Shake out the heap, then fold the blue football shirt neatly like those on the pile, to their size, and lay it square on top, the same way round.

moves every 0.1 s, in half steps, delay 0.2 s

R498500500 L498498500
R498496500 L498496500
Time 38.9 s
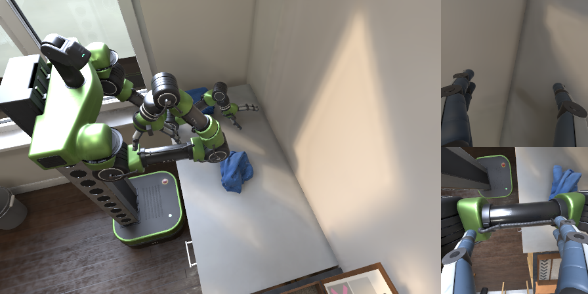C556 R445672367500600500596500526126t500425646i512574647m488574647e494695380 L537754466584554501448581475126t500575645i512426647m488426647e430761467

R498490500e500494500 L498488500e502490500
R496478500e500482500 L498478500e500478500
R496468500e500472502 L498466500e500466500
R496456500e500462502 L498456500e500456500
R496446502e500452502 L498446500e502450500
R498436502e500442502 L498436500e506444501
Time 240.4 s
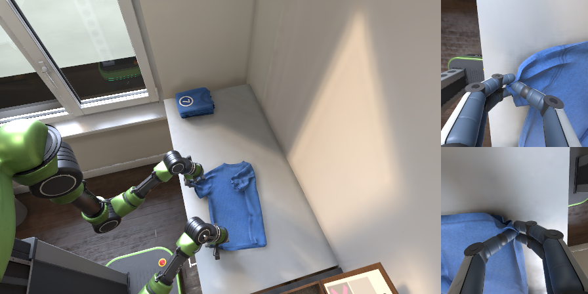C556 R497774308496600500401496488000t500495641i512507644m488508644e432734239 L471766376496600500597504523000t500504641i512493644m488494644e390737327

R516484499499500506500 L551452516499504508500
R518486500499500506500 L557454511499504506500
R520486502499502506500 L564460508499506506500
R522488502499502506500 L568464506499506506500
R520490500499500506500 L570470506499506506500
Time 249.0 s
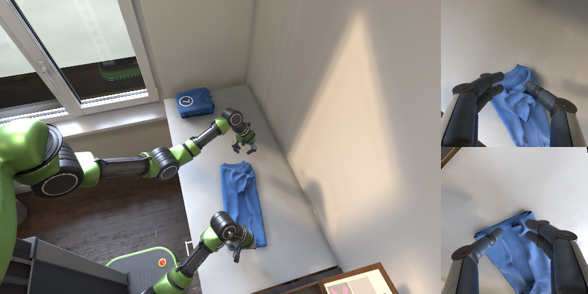C556 R520760302500600500404500529036t500473646i512526647m488526647e445728247 L528752416500600500593500464034t500526646i512475647m488475646e443706369

hold
L496496504500502500500
L498496498
hold
hold
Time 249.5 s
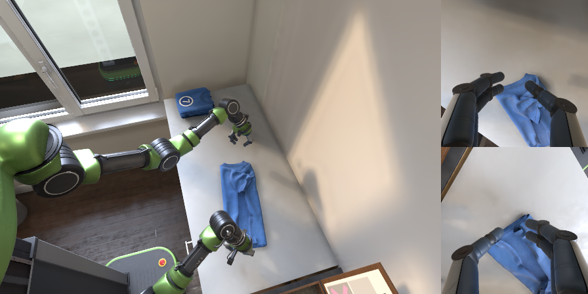C556 R519759299500600500409500542036t500473646i512526647m488526647e445728247 L525750423500600500591500458034t500526646i512475647m488475646e444702374

L503504470500512500500
L507512440500522500500t500499500
L511518419500530500500i500501500m500501500
L512520413500534500500
L513518415500534500500
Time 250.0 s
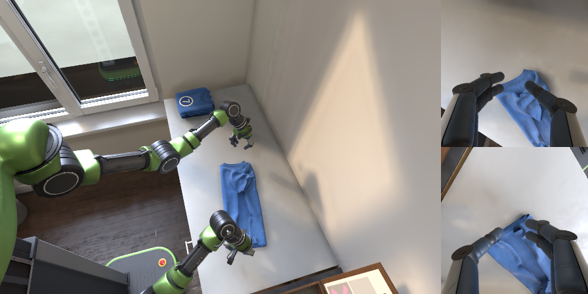C556 R519759299500600499409500542036t500473646i512526647m488526647e445728247 L526752416500600500586500449033t500526645i512475647m488475646e444704370

L511520415500534500500t500499500
L513518415500534500500m500501500
L512520413500534500500
L514518413500534500500
L511520415500534500500
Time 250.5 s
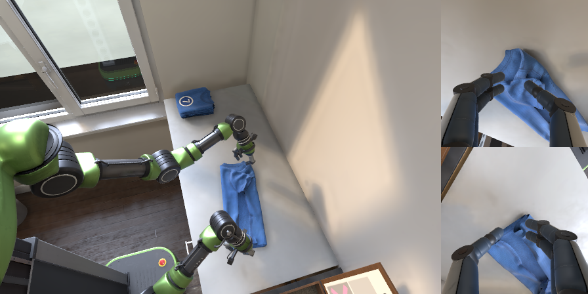C556 R519759299500600499409500542036t500473646i512526647m488526647e445728248 L529757398500600500570500429031t500524645i512476647m488476646e445709363

L511520421500534500500i500501500
L510522431498530500500
L507524446498522500500
L503526464
L502528480
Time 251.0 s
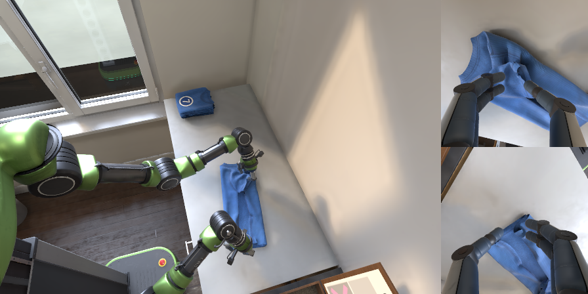C556 R519759299500600499409500542036t500473646i512526647m488526647e445728248 L532762382500600500552500414031t500524645i512477647m488476646e446710356

L499530490
L498532496
L498532498
L498532498
L498528498
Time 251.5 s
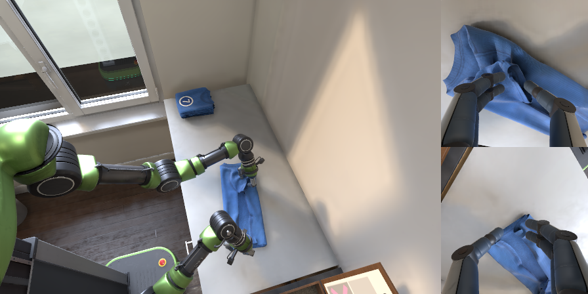C556 R519759299500600499409500542036t500473646i512526647m488526647e445728248 L532768380500600500550500413031t500524645i512477646m488476646e446711355

L498518498
L498508498
hold
hold
hold
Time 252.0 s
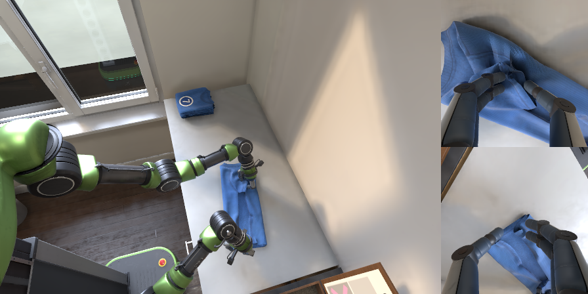C556 R519759299500600499409500542036t500473646i512526647m488526647e445728248 L532773380500600500550500413031t500524645i512477646m488476646e446711355

hold
L498502498
L498506498
L498508498
L498508498
L498508498
L498510498
L498510498m500501500
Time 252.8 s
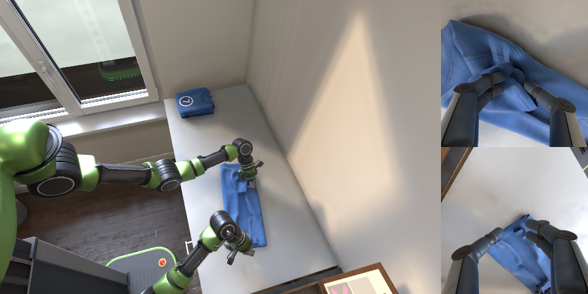C556 R519759299500600499409500542036t500473646i512526647m488526647e445728248 L532775380500600500550500413031t500524645i512477646m488476646e446711355

L498512498
L498510498
Lm500500501
L498508498i500500501
Lt500499500
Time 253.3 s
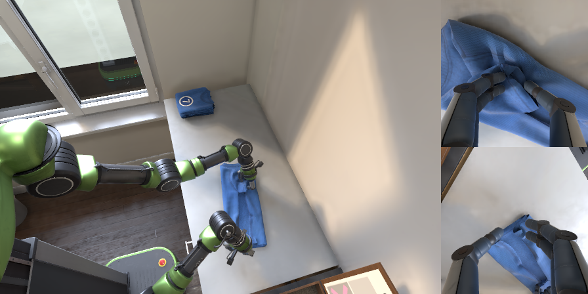C556 R519759299500600500409500542036t500473646i512526647m488526647e445728248 L532776380500600500550500414030t500524645i512477646m488477646e447710356

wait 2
L496490498
L496470498
L498454498
L498444498
L496442496
L496446496t500501500
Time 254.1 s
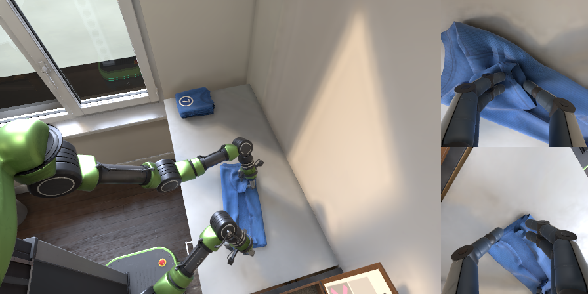C556 R519759299500600499409500542036t500473646i512526647m488526647e445728248 L533771380500600500550500413029t500524645i512477647m488477647e446711355

L498462498
hold
hold
L498496498
hold
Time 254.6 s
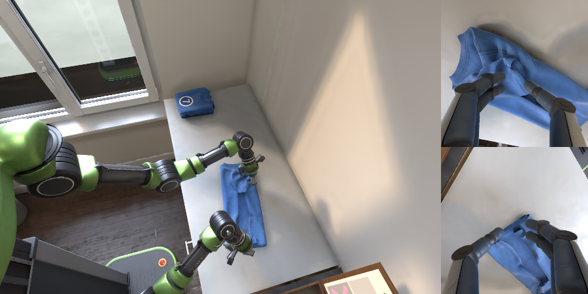C556 R519759299500600499409500542036t500473646i512526647m488526647e445728248 L532763380500600500550500413030t500524645i512477647m488477647e446711355

hold
R498498498
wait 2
B499502497
L498498498 B497510488
B493520476
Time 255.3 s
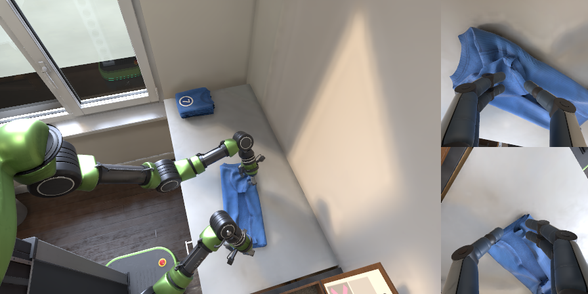C556 R519759299500600499409500542036t500473646i512526647m488526647e444728248 L532763379500600500550500413030t500524645i512477647m488477647e446711355

B489531463
R494496503500500500500 B487540452
B485548442
B483554435
B482559429
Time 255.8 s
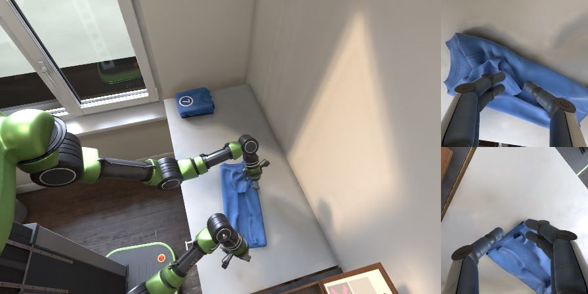C556 R513759295500600500415500553036t500473646i512526647m488526647e431728255 L537762372500600500538500408030t500524645i512477647m488477647e449711361

R500500502 B482561426
B482562425
R500500500 B482561426
B483558430
B484553436
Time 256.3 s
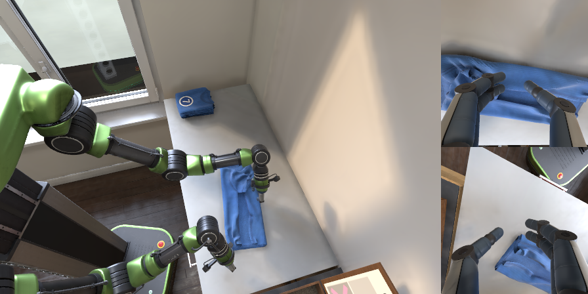C556 R500759289500600500433500574036t500473646i512526647m488526647e410728273 L544763357500600500512500401030t500524645i512477647m488477647e457711370

B486546444
B488537454
B490528465
B493518477
B497508490
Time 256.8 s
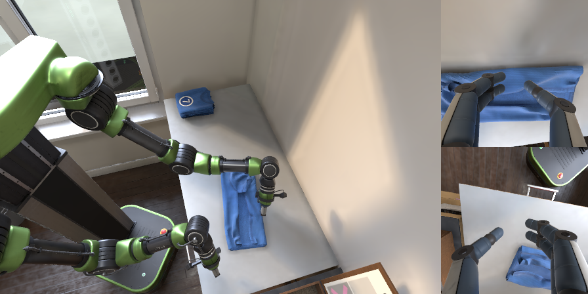C556 R489759287500600500451500587036t500473646i512526647m488526647e398728288 L547763344500600500490500400030t500524645i512477647m488477647e463711374

hold
hold
hold
hold
hold
